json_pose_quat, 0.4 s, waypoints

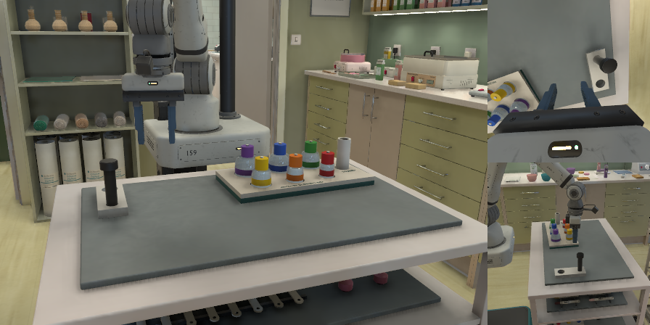R 492 -191 153, -1 1 -100, -23 -97 0, 47. Base. Camera 1320 -330 351, -89 35 -29, 36 93 1
{"arm": {"position": [0.492, -0.191, 0.153], "rotation": [0.002, -0.993, 0.116, 0.004], "gripper": 0.047}, "base": [0.000, 0.000, 0.000]}

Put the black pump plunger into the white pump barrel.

{"arm": {"position": [0.498, -0.274, 0.141], "rotation": [-0.001, -0.994, 0.111, 0.002]}}
